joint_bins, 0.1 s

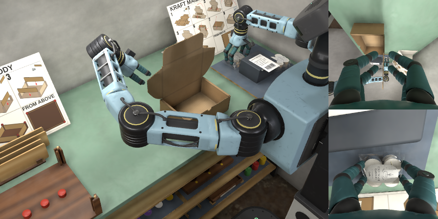R joints 75 38 -77 51 -101 85 107, 599 -351 843, 0 0 -100, 10 100 0, 70, tips 19 -44 131, 19 43 131, -19 44 131, -19 -45 131. L joints 91 53 -81 73 -55 85 23, 552 222 1041, 0 -64 -77, 100 2 -2, 21, tips 19 19 131, 19 -18 131, -19 -19 131, -19 19 131. Torso joints 666. Base. Camera -277 773 1808, 57 -45 -69, -62 -79 0

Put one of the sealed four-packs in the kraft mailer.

134 131 129 134 129 136 131 126 128 128 128 128 128 128 128 128 128 128 128 128 128 128 128 128 128 128 128 49 128 128 128 128 128 128 128 128 128 128 128 128 128 128 128 128
